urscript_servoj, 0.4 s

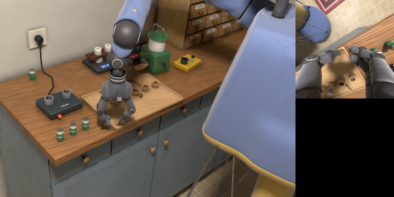R joints 110 -10 -103 111 -68 13 171, 466 286 910, 0 -1 -100, 76 65 0, 31, tips 0 -28 177, 15 26 178, -15 27 178. Torso joints 629. Camera -201 1221 1817, 41 -71 -57, -83 -55 9
servoj([1.9241, -0.1825, -1.7905, 1.9324, -1.1929, 0.2231, 2.9862])
rq_move(202)
set_thumb([0.000, -0.028, 0.177])
set_index([0.015, 0.026, 0.178])
set_middle([-0.015, 0.027, 0.178])
set_torso([0.629])

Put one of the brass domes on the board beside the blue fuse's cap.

servoj([1.9226, -0.1800, -1.7905, 1.9373, -1.1894, 0.2136, 2.9888])
rq_move(206)
set_thumb([0.000, -0.025, 0.177])
set_index([0.015, 0.024, 0.178])
set_middle([-0.015, 0.025, 0.178])
